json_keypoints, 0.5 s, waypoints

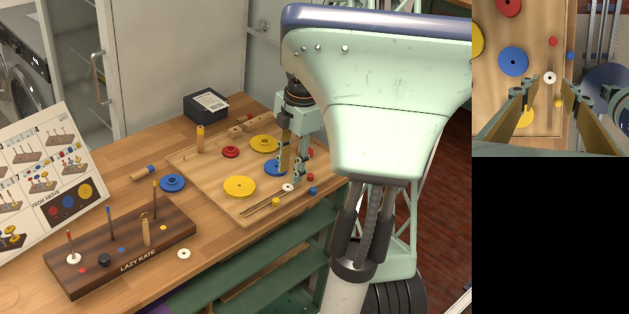R 512 -264 88, 0 1 -100, -99 12 1, 48. Base. Camera -236 603 1012, 59 -52 -62, -64 -77 4
{"arm": {"points": [512.3, -265.4, 208.1, 545.6, -268.4, 87.9, 477.8, -260.1, 88.3]}, "base": [0.0, 0.0, 0.000]}

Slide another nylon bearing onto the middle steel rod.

{"arm": {"points": [512.2, -265.3, 161.0, 545.6, -269.6, 40.8, 477.8, -261.4, 41.1]}, "base": [0.1, -0.1, 0.000]}
